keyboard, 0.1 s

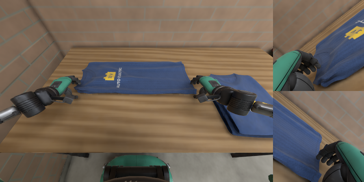R 307 413 321, -1 94 35, 1 -35 94, 61, tips 15 9 124, 21 84 125, 4 84 125, -13 85 122, -28 87 109. L -313 409 317, 1 93 36, 2 36 -93, 60, tips 15 -9 124, 21 -84 125, 4 -85 125, -12 -85 121, -28 -87 109. Base. Head 0 42. Camera 448, 0 80 60, 100 0 0

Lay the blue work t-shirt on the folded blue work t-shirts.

R> r1 s1 k1 L> r1 s1 k1 x1
